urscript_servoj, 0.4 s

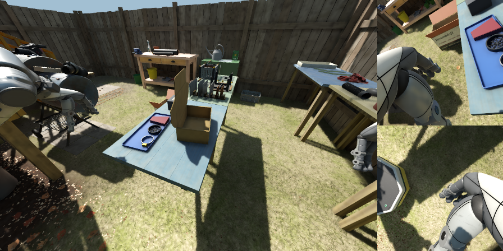R joints 58 112 -47 112 126 -105 27, 340 -521 185, -79 16 -59, 60 2 -80, 104, tips 9 -10 133, 25 112 135, 7 113 135, -11 113 131. L joints 36 73 0 128 72 -101 46, 551 403 195, 0 0 -100, -100 0 0, 104, tips 9 10 133, 25 -112 135, 6 -113 135, -11 -113 131. Torso joints 544. Base. Head 0 36. Camera 141 -1 459, 81 0 -58, 0 -100 0
servoj([1.0050, 1.9601, -0.8274, 1.9523, 2.1978, -1.8241, 0.4758]) # right
rq_move(0) # right
set_thumb([0.009, -0.010, 0.133]) # right
set_index([0.025, 0.112, 0.135]) # right
set_middle([0.007, 0.113, 0.135]) # right
set_ring([-0.011, 0.113, 0.131]) # right
servoj([0.6261, 1.2674, 0.0046, 2.2293, 1.2561, -1.7600, 0.7952]) # left
rq_move(0) # left
set_thumb([0.009, 0.010, 0.133]) # left
set_index([0.025, -0.112, 0.135]) # left
set_middle([0.006, -0.113, 0.135]) # left
set_ring([-0.011, -0.113, 0.131]) # left
set_torso([0.544])
set_base([0.000, 0.000, 0.0000])
set_head([-0.0013, 0.6203])

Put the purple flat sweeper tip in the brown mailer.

servoj([0.6276, 1.2672, 0.0023, 2.2282, 1.2557, -1.7606, 0.7948]) # left
set_base([0.011, -0.122, 0.1687])
set_head([-0.0024, 0.6206])
